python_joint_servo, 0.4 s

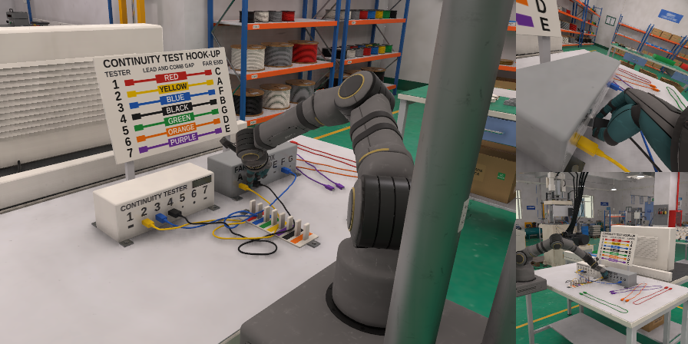R joints 54 60 49 87 71 -55 -37, 587 -276 38, 46 -5 -89, -1 -100 5, 5, tips 6 26 103, 14 51 105, 5 38 53. Torso joints 512. Base. Camera -200 564 525, 63 -68 -37, -73 -69 3
arm.servo_j([0.945, 1.050, 0.850, 1.511, 1.246, -0.955, -0.650])
arm.gripper.move(0.005)
arm.move_thumb(0.006, 0.026, 0.103)
arm.move_index(0.014, 0.051, 0.105)
arm.move_middle(0.005, 0.038, 0.053)
torso.move(0.512)
base.move(0.000, 0.000, 0.000)

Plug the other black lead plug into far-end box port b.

arm.servo_j([0.925, 1.070, 0.848, 1.475, 1.249, -0.952, -0.663])
arm.gripper.move(0.000)
arm.move_thumb(0.015, 0.051, 0.093)
arm.move_index(0.018, 0.024, 0.092)
arm.move_middle(0.005, 0.037, 0.053)
